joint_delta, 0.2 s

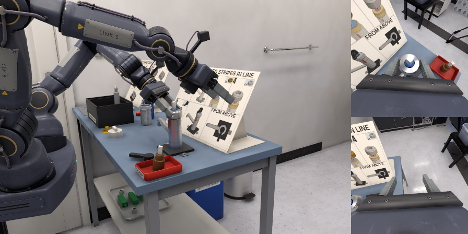R joints 9 15 3 91 -4 25 158, 616 -298 228, 75 13 -64, 17 -99 0, 72. L joints 2 41 46 102 95 -32 51, 536 -76 143, 57 -46 -68, -63 -78 0, 57. Torso joints 461. Base. Camera 320 -995 377, 23 94 -26, 97 -24 -4

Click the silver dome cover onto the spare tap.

L500500501499502499498522 B500500500
